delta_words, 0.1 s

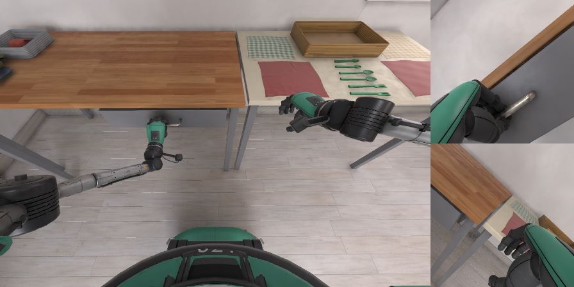R 223 369 330, -3 97 25, -16 -25 95, 44, tips 15 18 125, 21 76 126, 4 76 126, -13 77 122, -28 78 109. L -231 563 483, -1 50 86, -1 86 -50, 0, tips 14 -41 123, 22 -48 124, 5 -48 122, -12 -52 120, -27 -53 109. Base. Head 0 49. Camera 1268, 0 84 55, 100 0 0

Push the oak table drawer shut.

R right 0 close 1t500500500i500500500m500499500r500500500l500500500 L up 6 away 8 tipaway 0t505471485i498514493m500502499r500499500l500500500 E499499
